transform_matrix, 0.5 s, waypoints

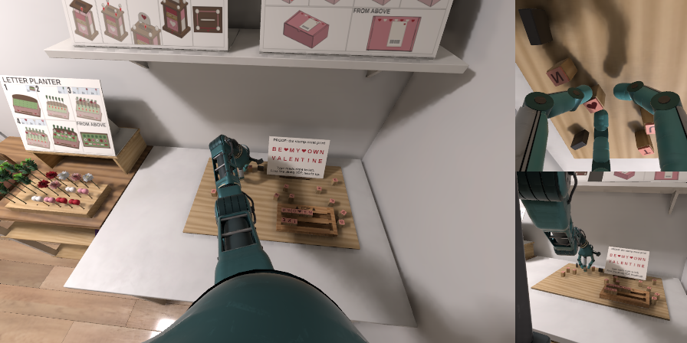R 672 138 42, 12 4 -99, -73 68 -6, 30, tips 0 -21 153, 22 13 153, -20 11 153. Base. Camera 107 7 725, 64 6 -76, 9 -100 0
matrix: -0.674 -0.729 0.117 0.672 -0.731 0.682 0.037 0.138 -0.106 -0.061 -0.992 0.042; gripper: 0.030; thumb: 0.000 -0.021 0.153; index: 0.022 0.013 0.153; middle: -0.020 0.011 0.153
base: 0.000 0.000 0.000

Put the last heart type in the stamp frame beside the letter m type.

matrix: -0.674 -0.729 0.117 0.672 -0.731 0.682 0.037 0.138 -0.106 -0.061 -0.992 0.041; gripper: 0.011; thumb: 0.000 -0.017 0.152; middle: -0.012 0.007 0.152
